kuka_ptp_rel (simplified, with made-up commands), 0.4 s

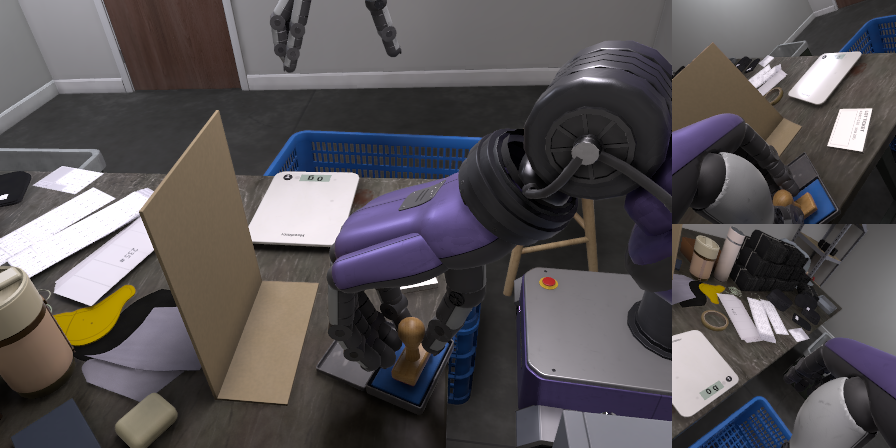R joints 103 21 -98 105 -119 68 -108, 753 29 209, 0 0 -100, 94 34 0, 168, tips 26 -19 216, 37 182 218, 7 183 219, -22 184 213, -49 181 180. L joints -10 48 25 131 57 -82 1, 541 574 78, -1 2 -100, -96 28 1, 15, tips 26 -58 218, 37 -98 220, 7 -101 219, -22 -95 213, -48 -98 191. Torso joints 411. Camera 481 980 546, 26 -76 -60, -96 -25 -10

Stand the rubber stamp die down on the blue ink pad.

R: PTP_REL {A1 0.08, A2 0.00, A3 0.05, A4 0.01, A5 0.08, A6 0.05, A7 -0.03}
L: PTP_REL {A1 -0.85, A2 1.25, A3 0.16, A4 0.07, A5 0.60, A6 1.05, A7 0.75}
L: GRIP(0.0)
SET_torso({t1 -0.9})
